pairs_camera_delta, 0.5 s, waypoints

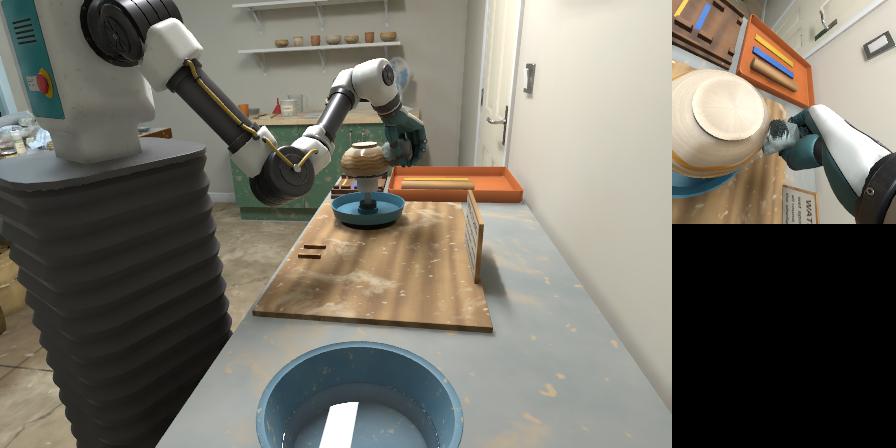R 164 -151 1035, 17 96 21, 59 -27 76, 0, tips 15 47 121, 22 59 125, 4 55 125, -13 51 122, -28 54 109. Base. Camera 412, -5 -93 -36

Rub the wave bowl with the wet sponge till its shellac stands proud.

position x=-70 y=+1 z=-49 rotation rx=-2.0 ry=+29.8 rz=+4.7 thumb thumb_x=+4 thumb_y=+17 thumb_z=-9 index index_x=-2 index_y=-16 index_z=-6 middle middle_x=+1 middle_y=-7 middle_z=-3 | base forward=+0 left=+0 turn_left=+0.0
